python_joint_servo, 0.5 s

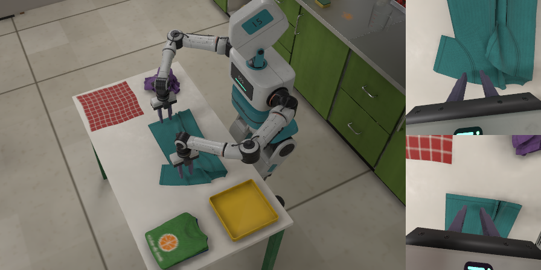R joints 92 43 -100 98 -89 81 146, 475 -206 842, -1 0 -100, -100 2 1, 40. L joints 90 30 -98 79 -88 83 -41, 533 167 842, -1 0 -100, -100 1 1, 39. Torso joints 320. Base. Camera 987 1259 2557, -29 -57 -77, -89 46 -1
right.servo_j([1.604, 0.743, -1.753, 1.706, -1.562, 1.416, 2.548])
right.gripper.move(0.040)
left.servo_j([1.573, 0.522, -1.714, 1.387, -1.534, 1.444, -0.718])
left.gripper.move(0.039)
torso.move(0.320)
base.move(0.000, 0.000, 0.000)

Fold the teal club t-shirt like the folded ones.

right.servo_j([1.580, 0.653, -1.734, 1.453, -1.537, 1.424, 2.385])
right.gripper.move(0.032)
left.servo_j([1.533, 0.220, -1.683, 0.814, -1.509, 1.459, -0.987])
left.gripper.move(0.032)
